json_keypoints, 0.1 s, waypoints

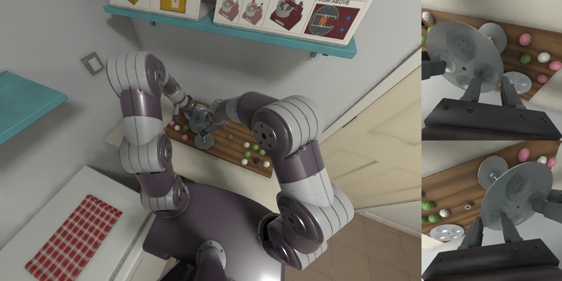R 449 133 215, 45 14 -88, 17 96 23, 41. L 476 265 208, 27 -26 -93, 16 96 -23, 42. Base. Head 18 57. Camera 8 24 768, 51 16 -84, 30 -95 0
{"right": {"points": [395.3, 117.2, 321.2, 443.9, 104.3, 208.1, 454.2, 162.7, 222.2]}, "left": {"points": [443.2, 296.6, 318.9, 480.8, 294.4, 200.9, 470.8, 235.2, 214.9]}, "base": [0.0, 0.0, 0.000], "head": [0.307, 1.000]}

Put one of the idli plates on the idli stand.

{"right": {"points": [387.0, 125.7, 316.8, 435.9, 115.5, 203.6, 445.7, 172.6, 218.6]}, "left": {"points": [435.5, 300.2, 313.7, 472.0, 295.9, 195.6, 462.5, 238.6, 209.8]}, "base": [0.1, 0.0, 0.000], "head": [0.304, 1.000]}
